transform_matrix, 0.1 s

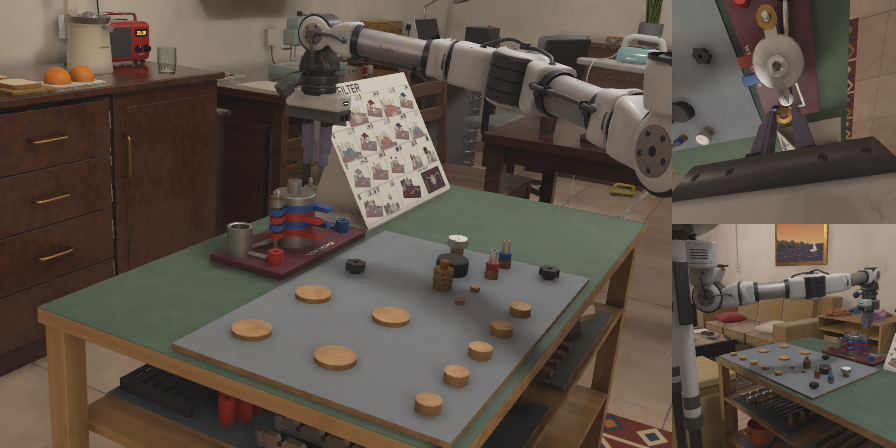R 913 -104 162, -1 0 -100, 98 17 -1, 22. Base. Camera -31 969 497, 61 -73 -31, -76 -65 6
matrix: -0.174 0.985 -0.011 0.913 0.985 0.174 0.003 -0.104 0.005 -0.010 -1.000 0.162; gripper: 0.022
base: 0.000 0.000 0.000

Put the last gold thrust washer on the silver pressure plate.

matrix: -0.174 0.985 -0.002 0.918 0.985 0.174 -0.005 -0.107 -0.004 -0.003 -1.000 0.151; gripper: 0.019
